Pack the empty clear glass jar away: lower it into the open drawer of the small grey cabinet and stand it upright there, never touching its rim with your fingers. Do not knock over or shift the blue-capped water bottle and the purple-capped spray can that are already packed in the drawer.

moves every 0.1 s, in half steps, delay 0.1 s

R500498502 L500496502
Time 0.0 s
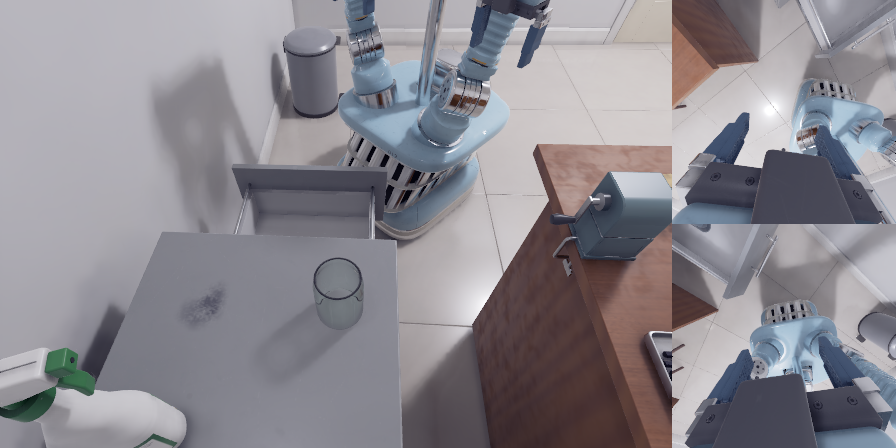C553 R506602479500600500435500576094e503582549 L573602421500600500435500576094e602581484

L493496493
L482498477498500502500
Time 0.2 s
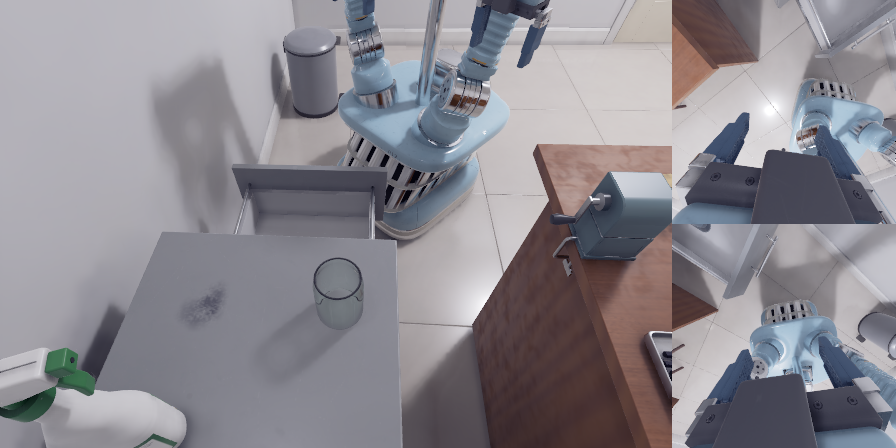C553 R506602479500600500435500576094e503582549 L573602420500600500435500576094e602581484

R502496502 L465498453495498505500
L449498432492496509500
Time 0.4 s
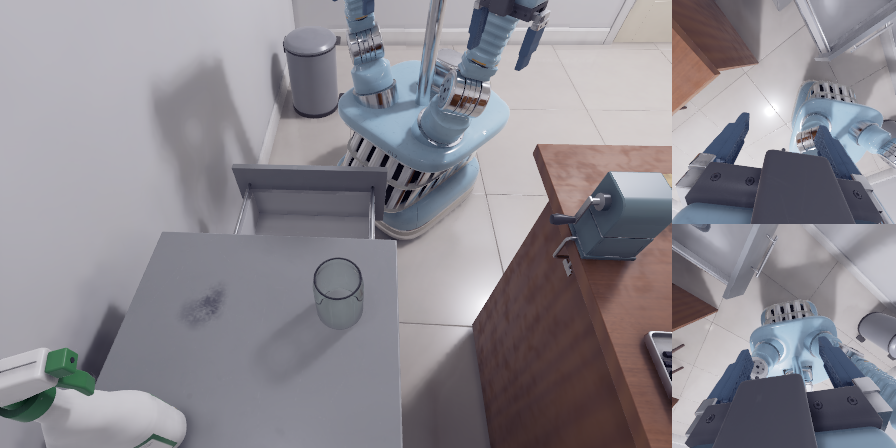C553 R506602479500600500435500576094e503582549 L571602417499600499435500576094e602581482

L437500416487494514500
L432500409482492519500
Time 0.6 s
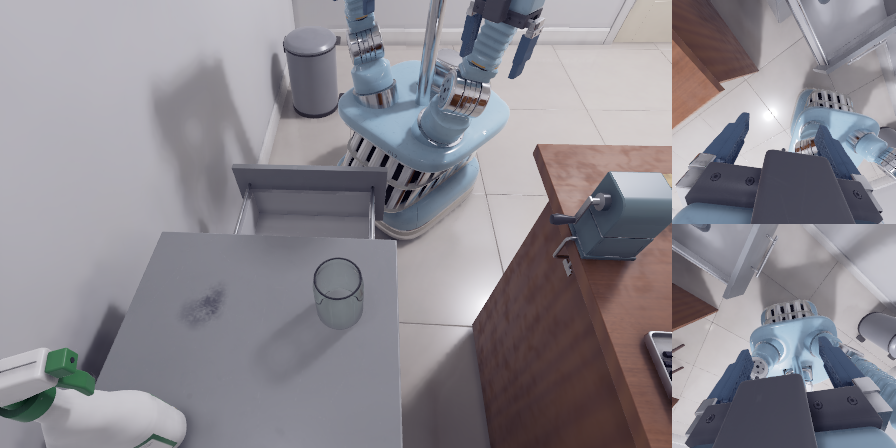C553 R506602479500600500435500576094e503582549 L565602410496600497433500574094e601582475

L431498407478490523500
L427496404476488524500
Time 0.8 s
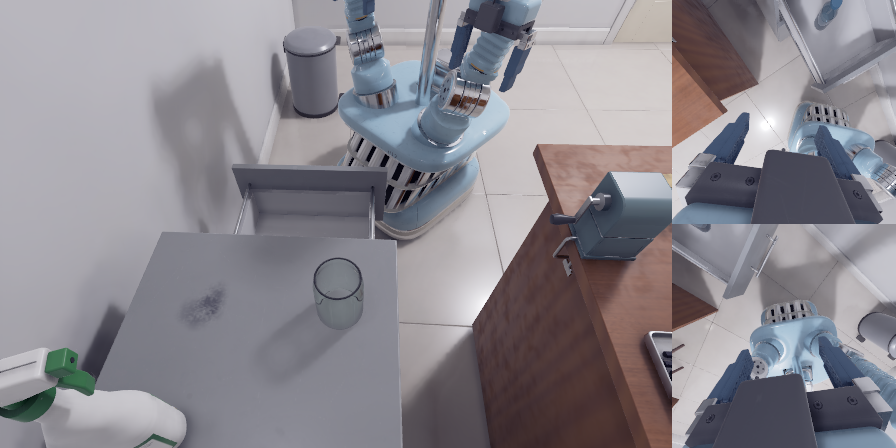C553 R506602479500600500435500576094e503582549 L559602400490599490431500572094e600583468

L428496402474488524500
L428496402474488524500
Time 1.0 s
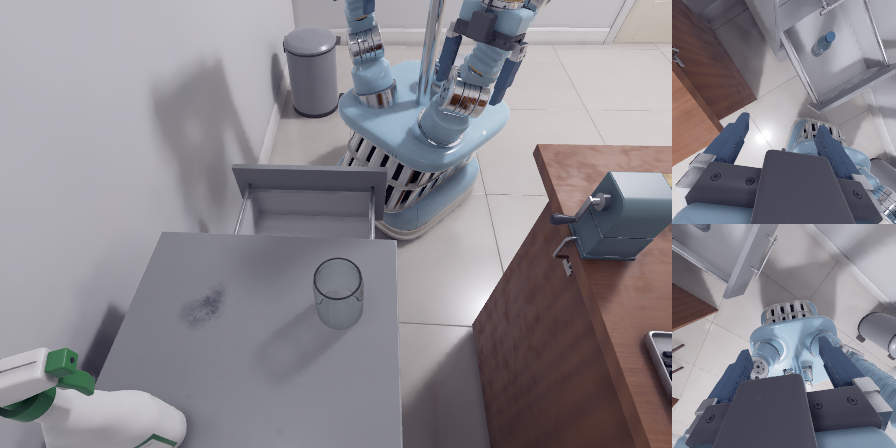C553 R506602479500600500435500576094e503582549 L551602390482597482428500569094e599584462

L428498402474490524500
L429496405474490522500
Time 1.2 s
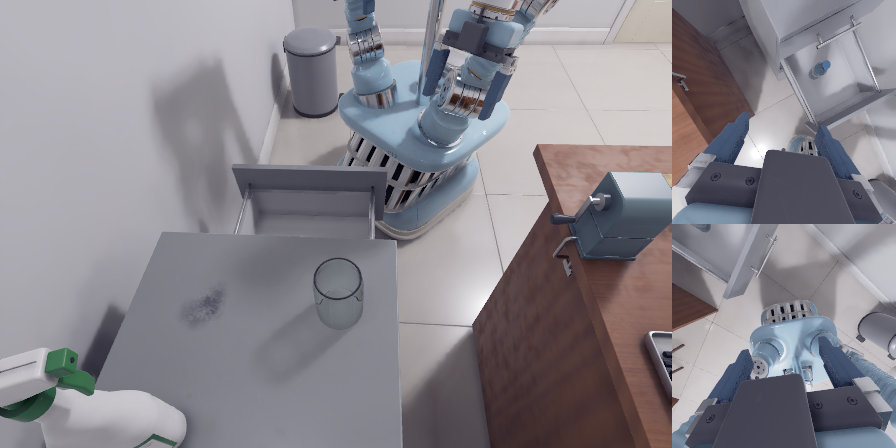C553 R506602479500600500435500576094e503582549 L544602380476593473425500566094e597586456

L429496405474488522500
L430496403472488522500
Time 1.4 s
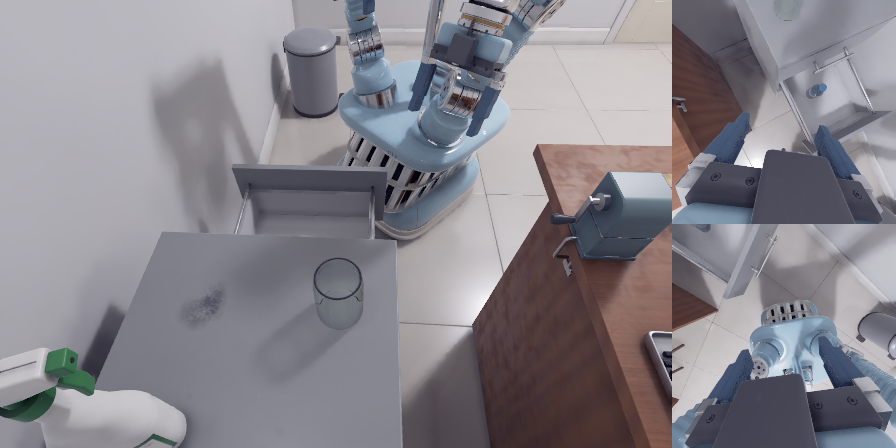C553 R506602479500600500435500576094e503582549 L537602370471589464423500564094e595588450

L432498403472488522500
L432496403470490521500
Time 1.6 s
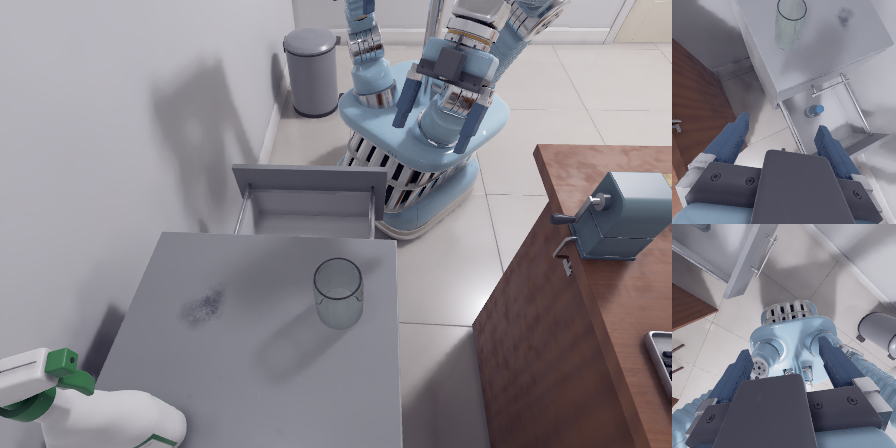C553 R506602479500600500435500576094e503582549 L530603360466583455420500560094e593590445

L432498403470490519500
L433498405470488519500e466532449
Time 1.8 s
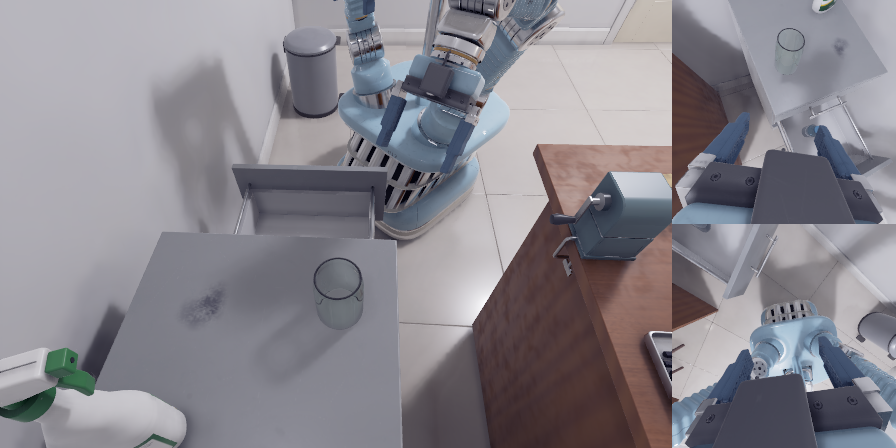C553 R506602479500600500435500576094e503582549 L523603350462576447418500557094e590592440

L433500405470488519500
L435502406471490517500
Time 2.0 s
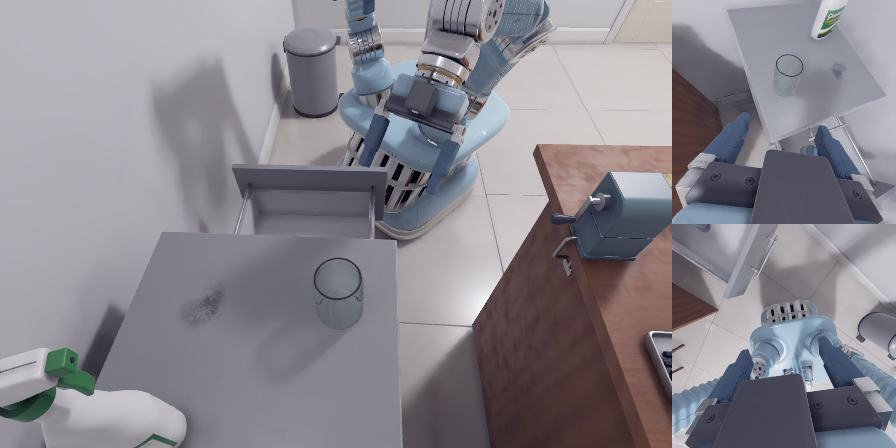C553 R506602479500600500435500576094e503582549 L516604340460568438416500554094e586596434

L438506412475492514500
L445510421482494511500
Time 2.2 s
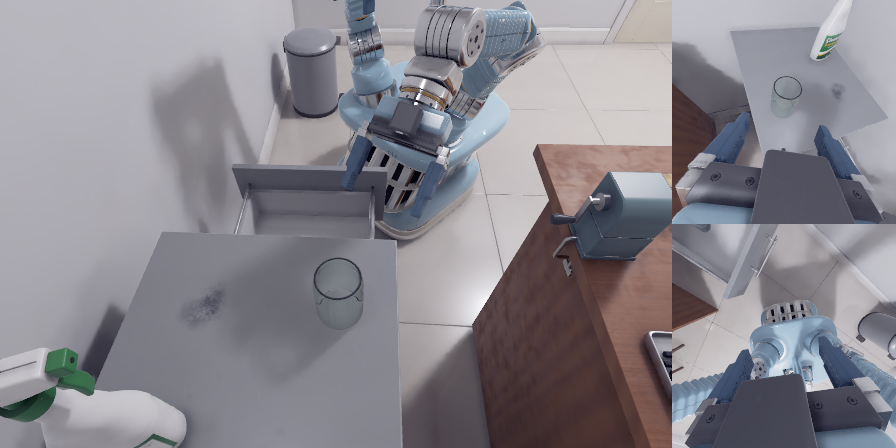C553 R506602479500600500435500576094e503582549 L510604330459560431414500551094e581600429

L458510438487496506500
L469512456491498503500
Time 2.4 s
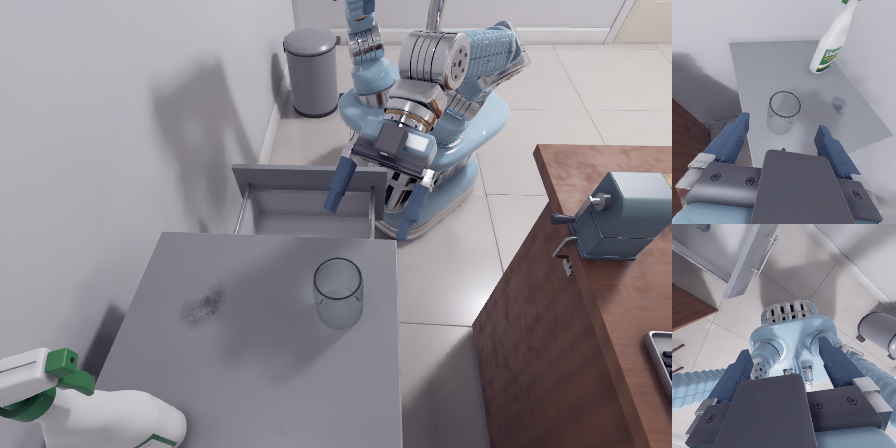C553 R506602479500600500435500576094e503582549 L504606323458555428413499550094e575605425

L482506475
L492500490
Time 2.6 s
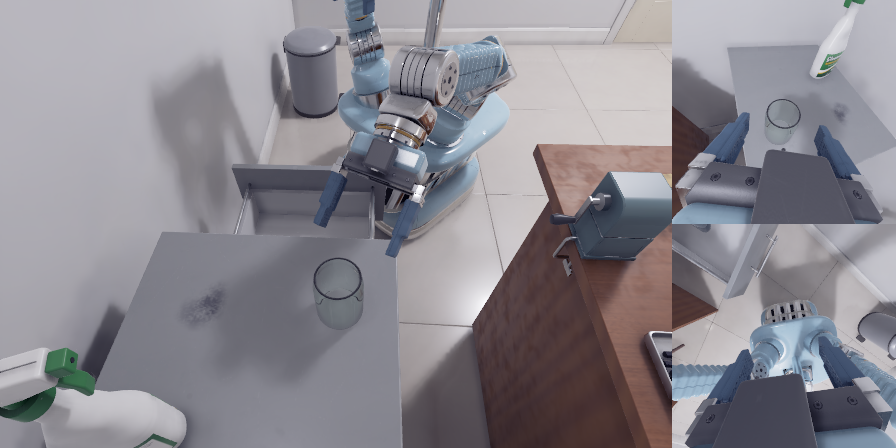C553 R506602479500600500435500576094e503582549 L502608319458553426413500549094e569609422

hold
hold
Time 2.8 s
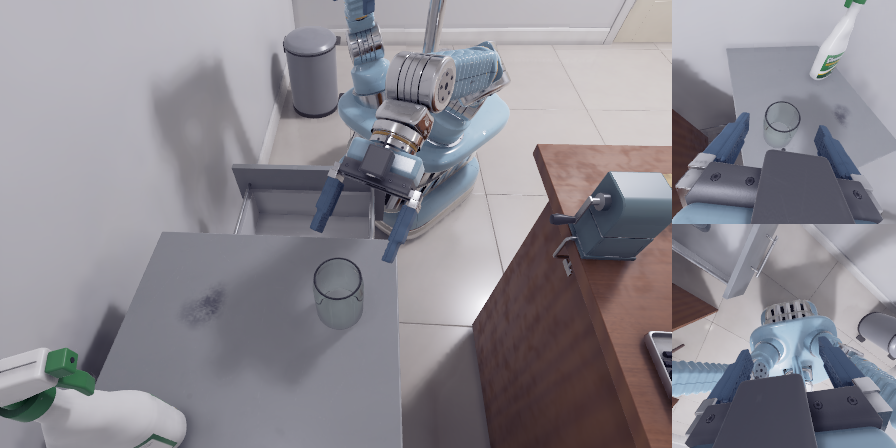C553 R506602479500600500435500576094e503582549 L501608318458553426413500549094e567611421

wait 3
L501494504
L501490504
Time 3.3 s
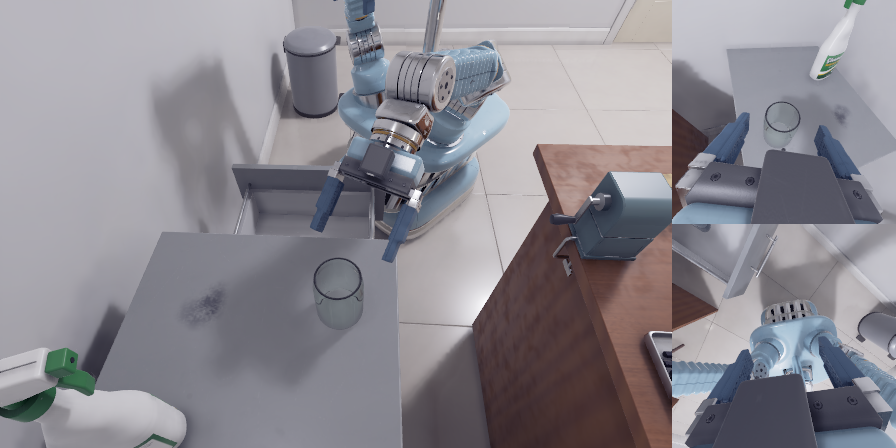C553 R506602479500600500435500576094e503582549 L501608318458553426413500549094e567611421

hold
hold
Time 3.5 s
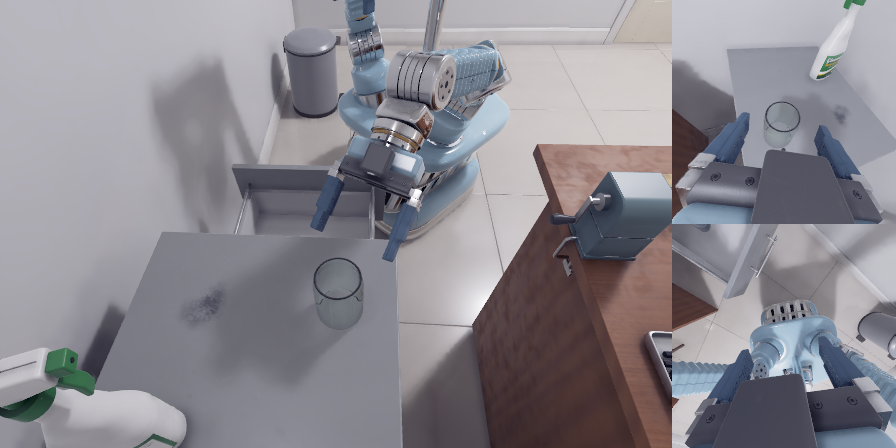C553 R506602479500600500435500576094e503582549 L501608318458553426413500549094e567611421

hold
L495512495
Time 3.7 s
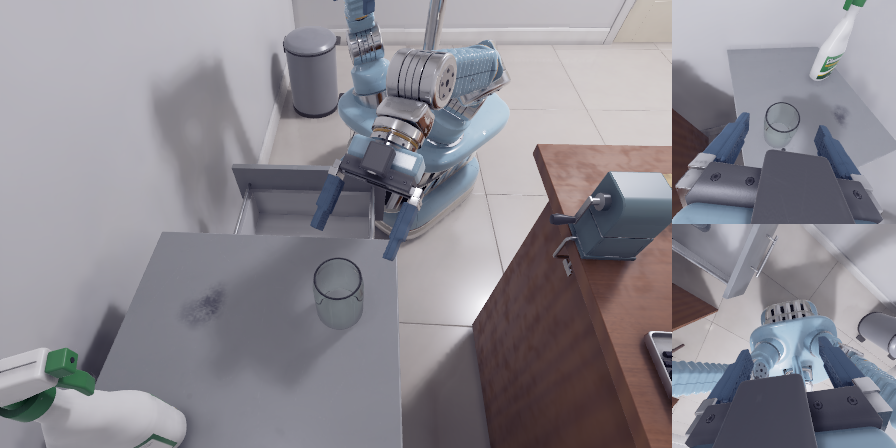C553 R506602479500600500435500576094e503582549 L501607318458553426413500549094e566611421

L492530488
L487550480
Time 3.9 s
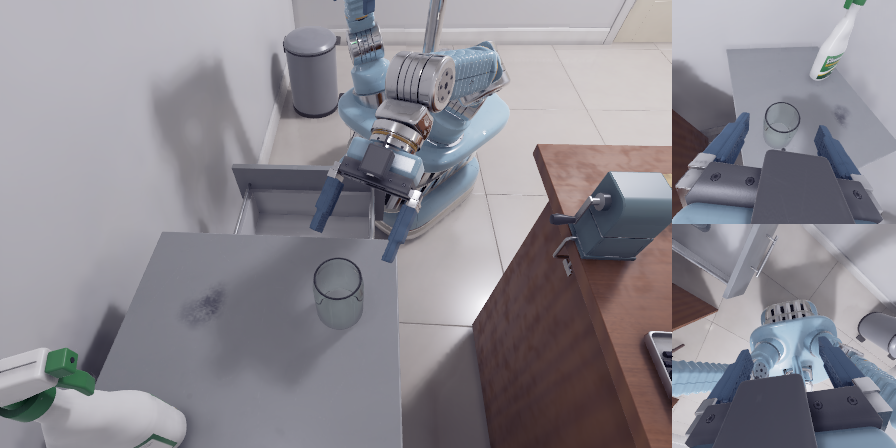C553 R506602479500600500435500576094e503582549 L501609317458553426413500549094e566611421

L486556475
L484560473
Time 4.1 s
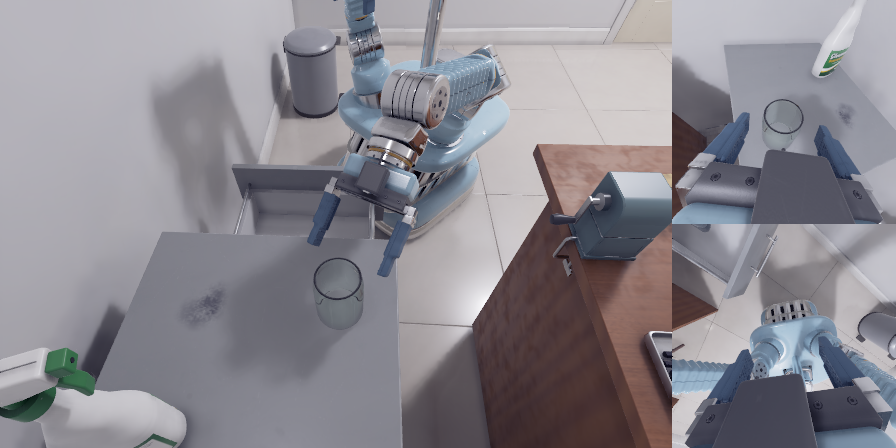C553 R506602479500600500435500576094e503582549 L499615315458553426413500549094e567612419

L486554475
L487546480
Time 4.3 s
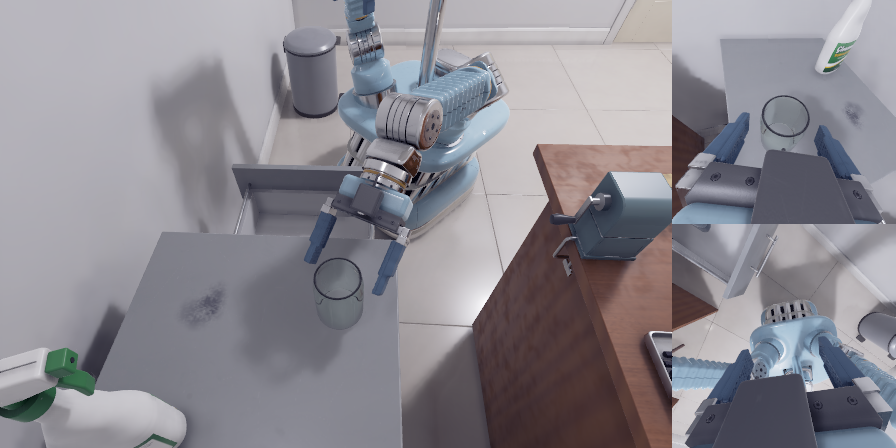C553 R506602479500600500435500576094e503582549 L498621312458553426413500549094e566615418

L491536484
L493522491
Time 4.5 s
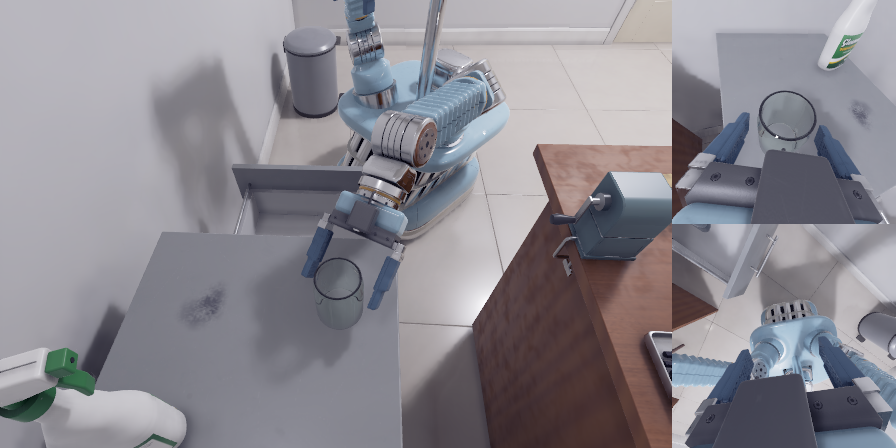C553 R506602479500600500435500576094e503582549 L496626309458553426413500549094e565617416

L497514495
L498504498
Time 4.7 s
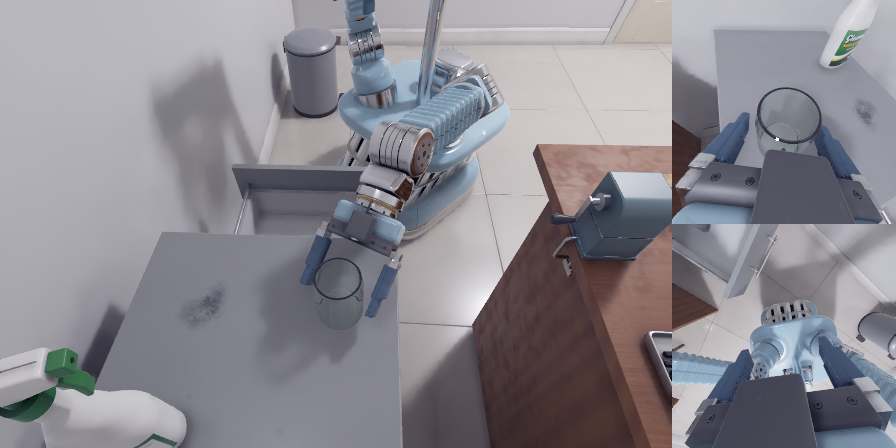C553 R506602479500600500435500576094e503582549 L496629308458553426413500549094e564619415

hold
hold
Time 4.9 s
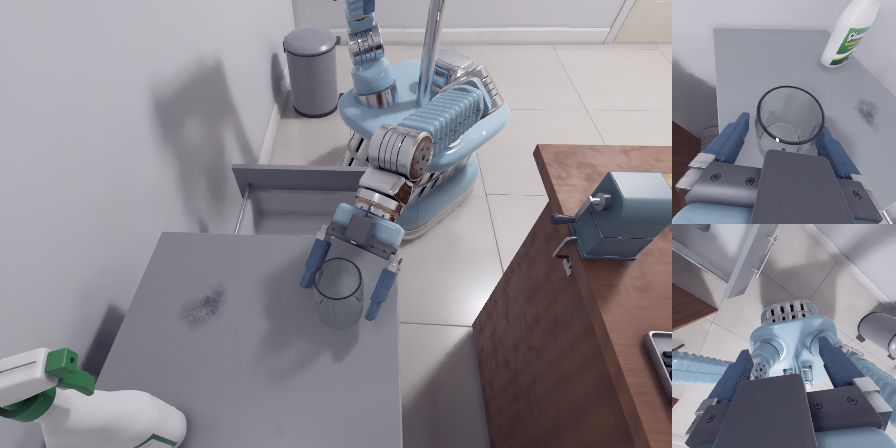C553 R506602479500600500435500576094e503582549 L496630308458553426413500549094e564620415

L499494504500498500472
hold
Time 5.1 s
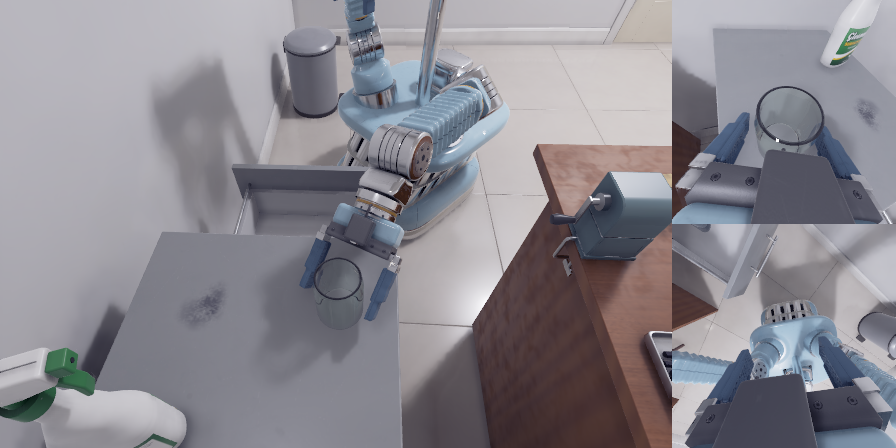C553 R506602479500600500435500576094e503582549 L496630308458553426413500549094e564620415

hold
L502496502
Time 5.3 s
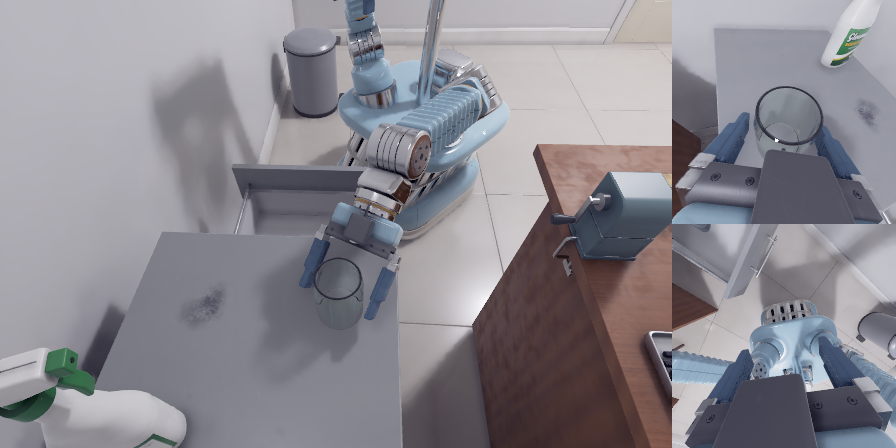C553 R506602479500600500435500576094e503582549 L495629308459553426412500548094e563620415

hold
hold
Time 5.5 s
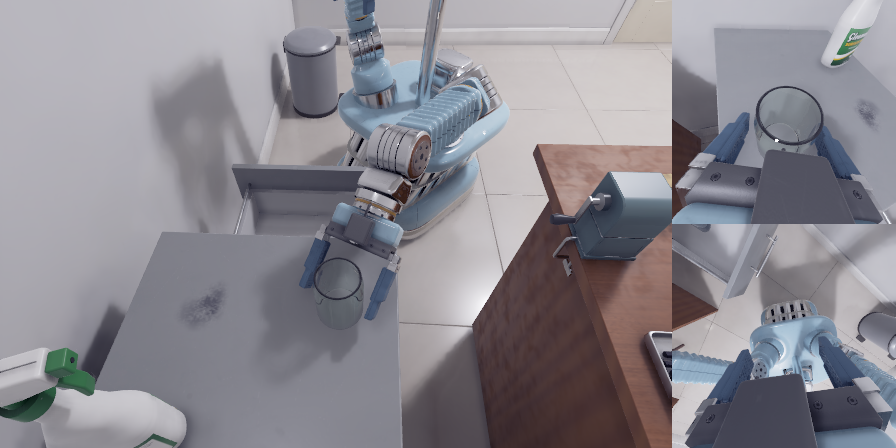C553 R506602479500600500435500576094e503582549 L496630308459553426412500548094e564620415

hold
hold
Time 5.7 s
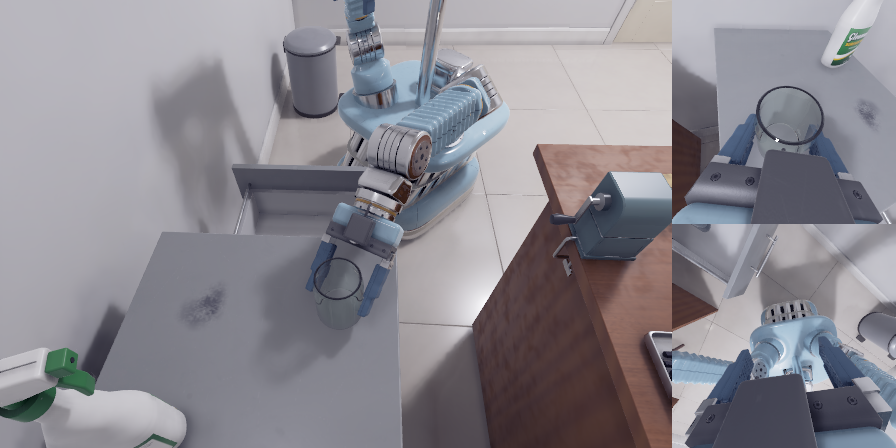C553 R506602479500600500435500576094e503582549 L496629308459553426412500548070e564620415

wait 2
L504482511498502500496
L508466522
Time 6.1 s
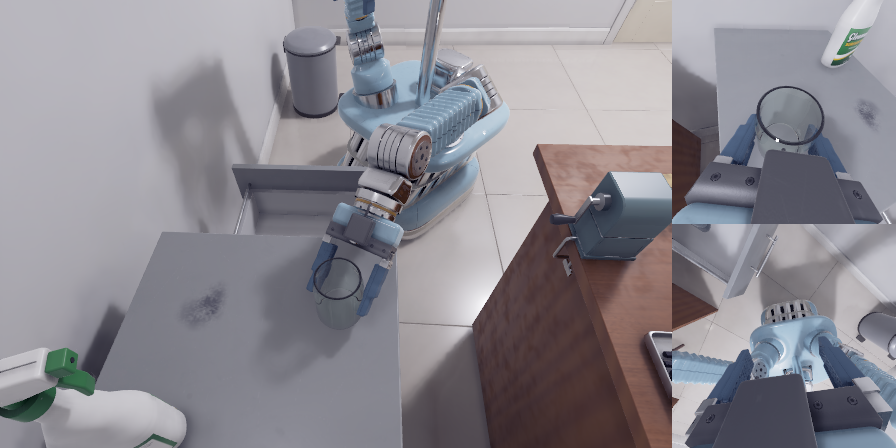C553 R506602479500600500435500576094e503582549 L496629308459553426412500548070e564620415

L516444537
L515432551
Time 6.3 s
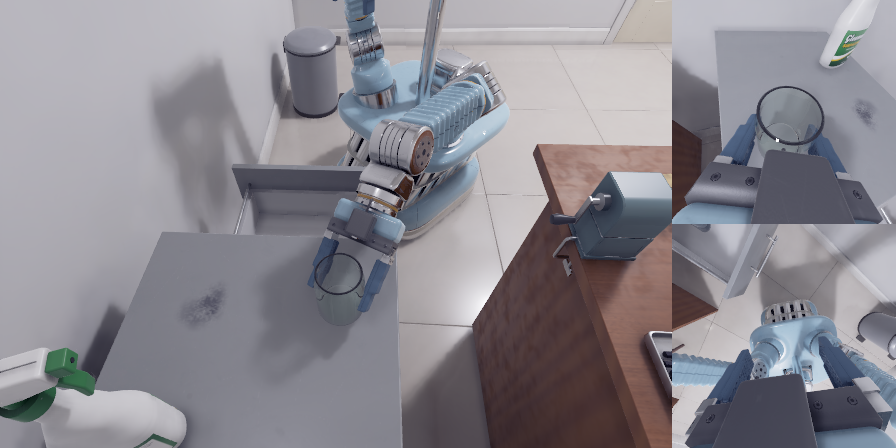C553 R506602479500600500435500576094e503582549 L496627310459553426413500549070e566617416

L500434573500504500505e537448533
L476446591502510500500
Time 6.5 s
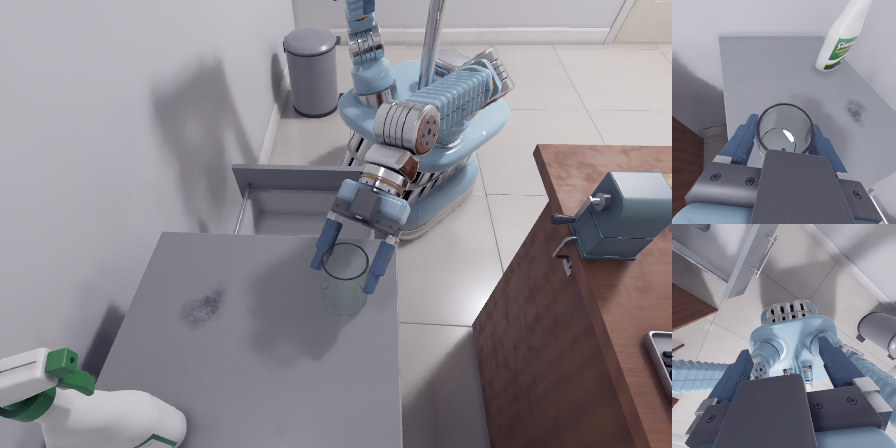C553 R506602479500600500435500576094e503582549 L498621314458552426413500549071e569612419

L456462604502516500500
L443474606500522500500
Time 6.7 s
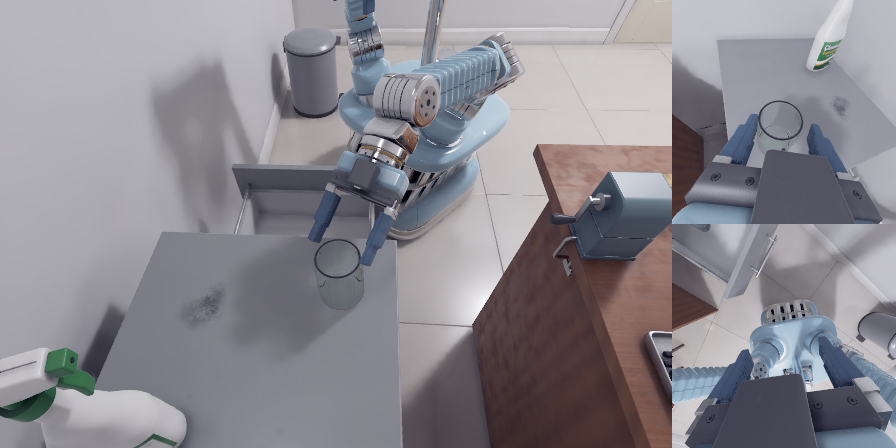C553 R506602479500600500435500576094e503582549 L496615323456552427414500551071e573606423

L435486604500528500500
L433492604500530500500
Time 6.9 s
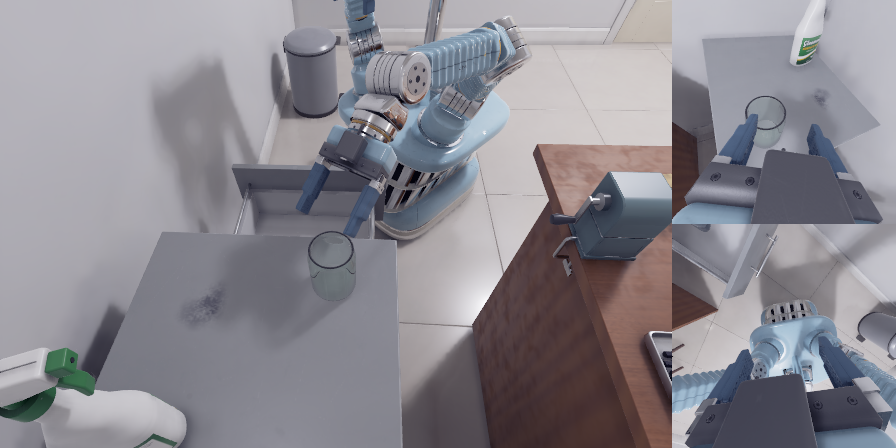C553 R506602479500600500435500576094e503582549 L490613334451552430418500557072e576602427

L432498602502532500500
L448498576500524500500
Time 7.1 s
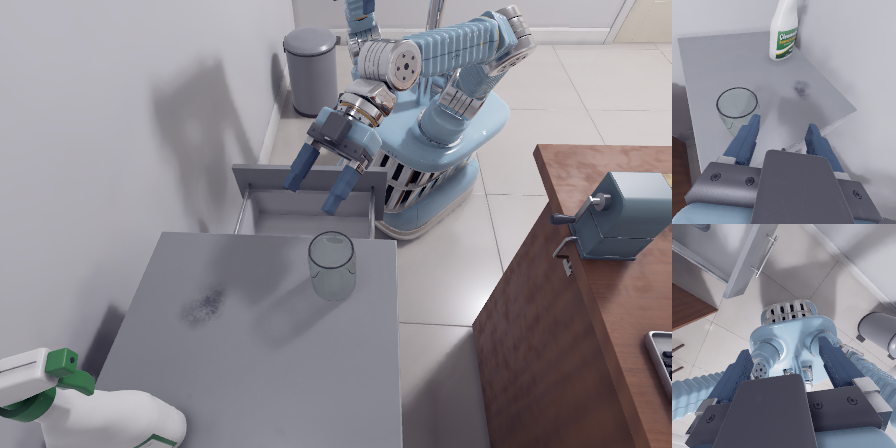C553 R506602479500600500435500576094e503582549 L484612344444552435424500565065e577599430

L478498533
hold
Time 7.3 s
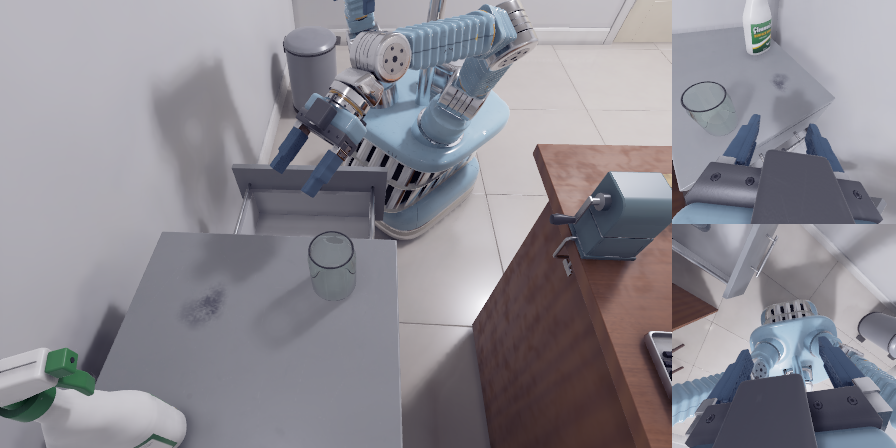C553 R506602479500600500435500576094e503582549 L478612352439552441431500572065e578598432

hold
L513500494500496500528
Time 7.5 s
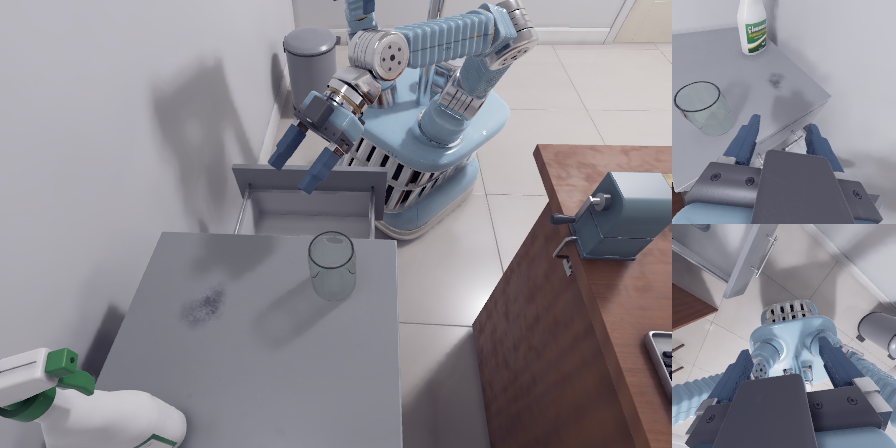C553 R506602479500600500435500576094e503582549 L477612353438552441431500573065e578598432

L529504485500492498500
L547510474502484498500
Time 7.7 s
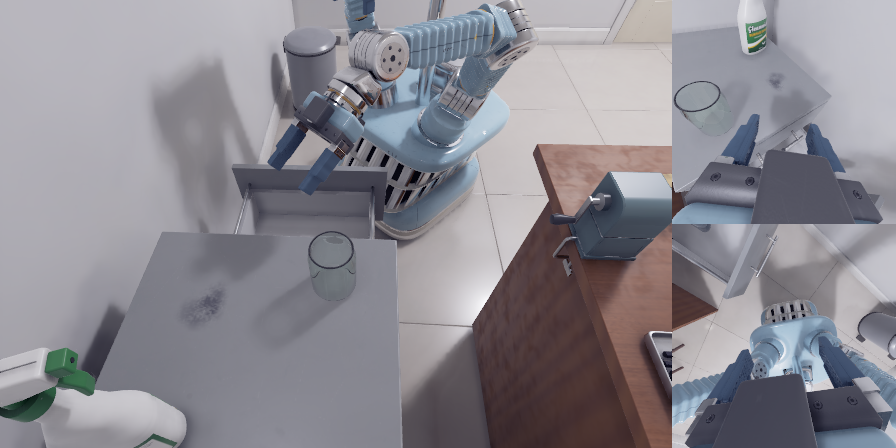C553 R506602479500600500435500576094e503582549 L478613353439552441431500572075e578598432

L557514465505478497500
L560516460505474497500
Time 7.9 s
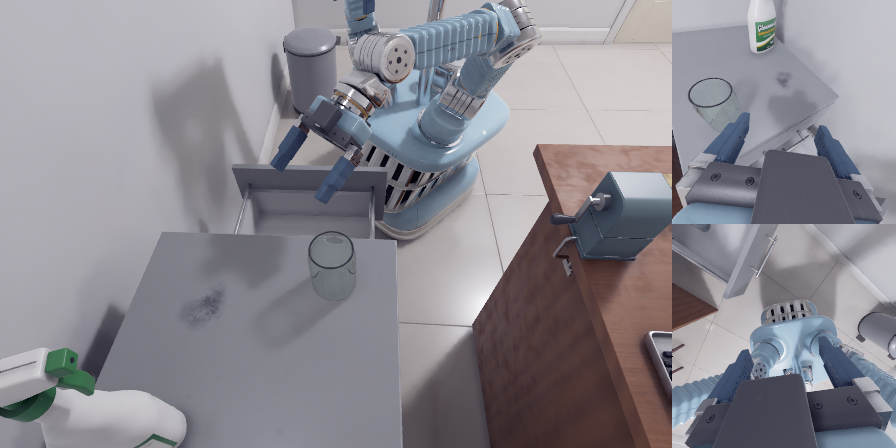C553 R506602479500600500435500576094e503582549 L482614350442553439428500569094e580597433

L558518457505472495500
L553522454505472497500
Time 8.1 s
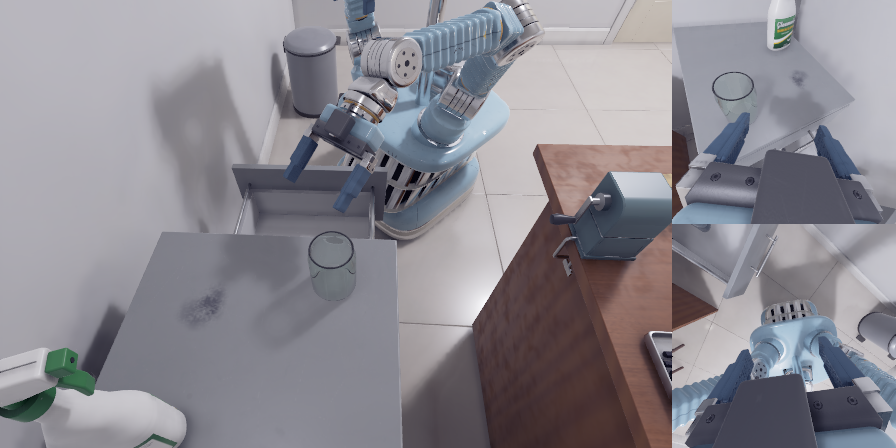C553 R506602479500600500435500576094e503582549 L488616346448555435422500562093e581596433

L545522449505472497500
L530528442505480497500
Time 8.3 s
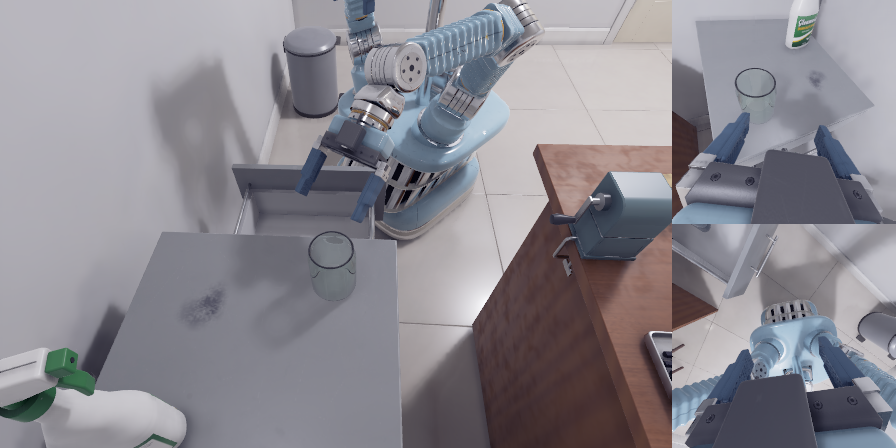C553 R506602479500600500435500576094e503582549 L494618341455557431416500554093e580597433

L515532438502490498500
L498532439500496500500
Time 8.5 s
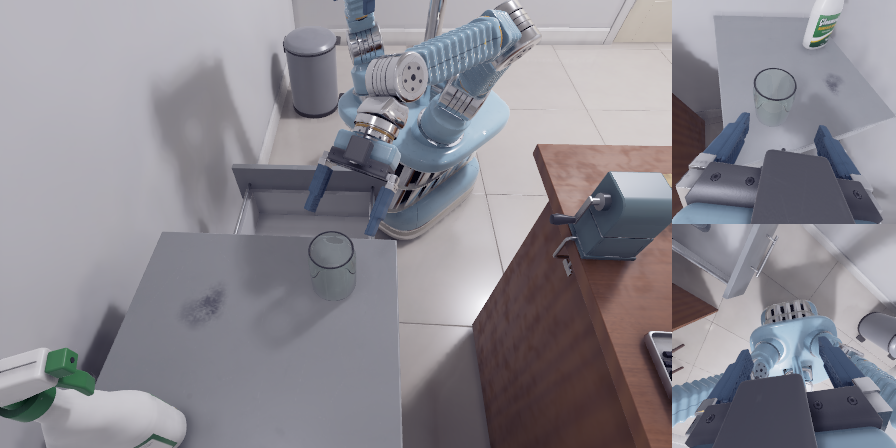C553 R506602479500600500435500576094e503582549 L497621335462559429412500547093e578599431

L485526447
L479520458
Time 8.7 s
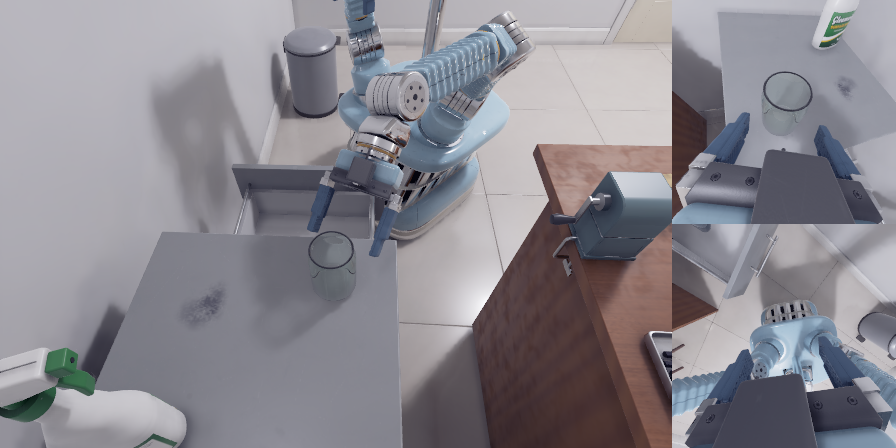C553 R506602479500600500435500576094e503582549 L498625328463559428411500546093e575603427

L481516466
L486510477
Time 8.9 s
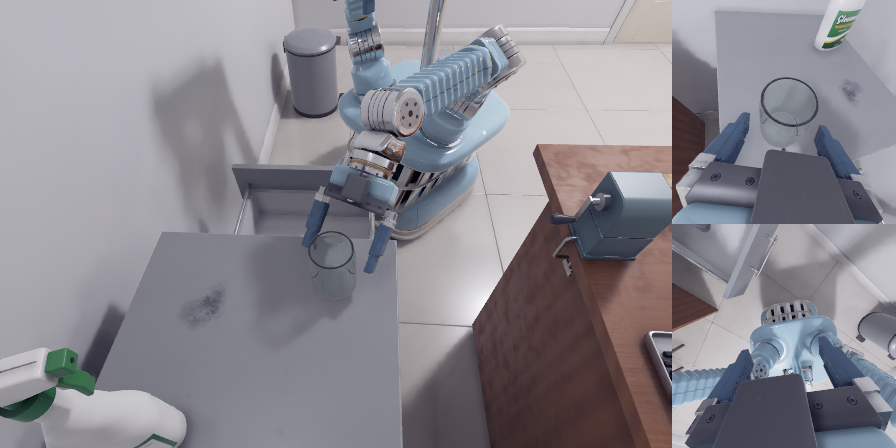C553 R506602479500600500435500576094e503582549 L495628324463559428411500546093e571607423

L490504486
L497498493
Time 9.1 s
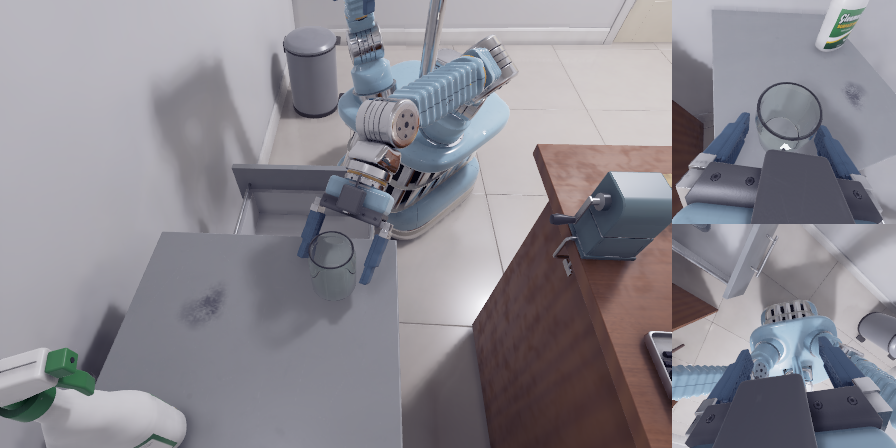C553 R506602479500600500435500576094e503582549 L494630321463559428411500546093e569610421

hold
hold
